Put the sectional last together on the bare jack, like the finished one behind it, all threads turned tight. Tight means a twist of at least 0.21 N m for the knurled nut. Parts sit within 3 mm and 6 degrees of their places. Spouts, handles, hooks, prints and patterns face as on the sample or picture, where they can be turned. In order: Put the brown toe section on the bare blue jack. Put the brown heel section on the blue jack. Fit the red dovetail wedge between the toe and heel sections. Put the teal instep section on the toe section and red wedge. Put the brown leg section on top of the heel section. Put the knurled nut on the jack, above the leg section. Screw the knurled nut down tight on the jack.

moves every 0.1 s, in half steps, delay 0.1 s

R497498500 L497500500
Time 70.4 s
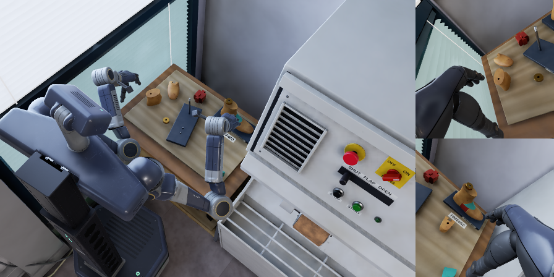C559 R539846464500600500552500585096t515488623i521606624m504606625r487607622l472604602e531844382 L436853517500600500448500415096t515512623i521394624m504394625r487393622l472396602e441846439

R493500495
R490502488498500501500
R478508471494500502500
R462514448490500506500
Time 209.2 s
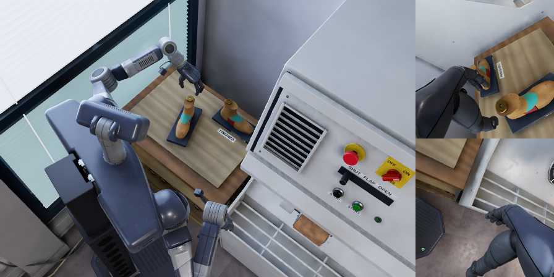C559 R527855363466591475573542554096t515488623i521606624m504606625r487607622l472604602e513823288 L503854524500600500409500541060t515491624i524416626m506416625r490460566l479461559e413823507

hold
hold
hold
hold
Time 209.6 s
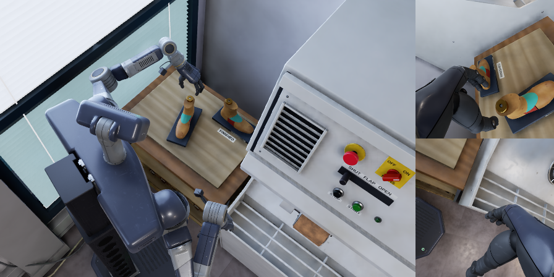C559 R527855363466591475573542554096t515488623i521606624m504606625r487607622l472604602e514823288 L503854524500600500409500541060t515491624i524416626m506416625r490460566l479461559e413823507

done
